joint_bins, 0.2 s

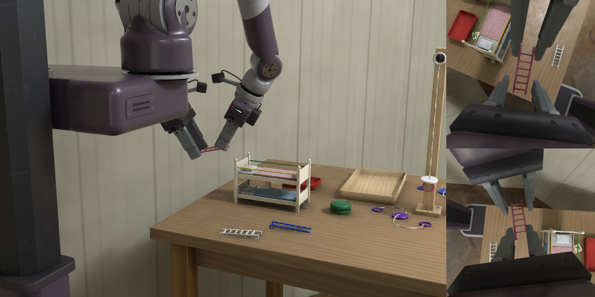R joints 5 32 52 70 -130 -40 -153, 458 -112 191, 1 49 -87, 97 21 13, 27. L joints -22 31 56 74 -76 -19 -158, 447 -46 167, 22 -43 -87, -97 -21 -14, 48. Torso joints 877. Base. Camera -738 -705 480, 87 43 -22, 44 -90 0

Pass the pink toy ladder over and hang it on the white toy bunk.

128 128 128 128 128 128 128 58 128 128 128 128 128 129 129 129 128 128 128 128
